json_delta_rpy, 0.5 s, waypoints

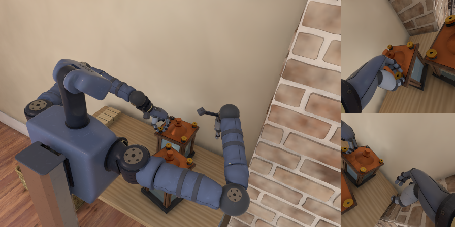R 476 -365 1203, 5 2 -100, 94 34 6, 37, tips 15 21 125, 23 72 125, 6 73 125, -10 40 66, -21 39 59. L 481 -76 1074, 4 -3 -100, -73 68 -5, 15, tips 19 -34 123, 24 -63 124, 6 -65 124, -9 -40 63, -21 -39 56. Base. Camera -450 -607 1994, 71 36 -61, 51 -86 7

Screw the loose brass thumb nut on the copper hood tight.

{"right": {"position": {"x": 0.5, "y": -0.4, "z": 0.1}, "thumb": {"thumb_x": -0.1, "thumb_y": -0.4, "thumb_z": 0.0}, "index": {"index_x": 0.0, "index_y": 0.3, "index_z": 0.0}, "middle": {"middle_x": 0.2, "middle_y": 0.4, "middle_z": 0.0}, "ring": {"ring_x": -0.1, "ring_y": -0.1, "ring_z": 0.0}, "little": {"little_x": 0.4, "little_y": 0.0, "little_z": 0.0}}, "left": {"position": {"x": 4.2, "y": 0.5, "z": 1.1}, "rotation": {"roll": -0.6, "pitch": -0.2, "yaw": -37.6}, "grip": 0.00, "thumb": {"thumb_x": -2.7, "thumb_y": -19.9, "thumb_z": -7.9}, "index": {"index_x": -2.3, "index_y": 8.1, "index_z": -2.2}, "middle": {"middle_x": -0.2, "middle_y": 11.3, "middle_z": -3.9}, "ring": {"ring_x": -0.1, "ring_y": 0.0, "ring_z": -5.4}, "little": {"little_x": 0.0, "little_y": -0.6, "little_z": -3.3}}}
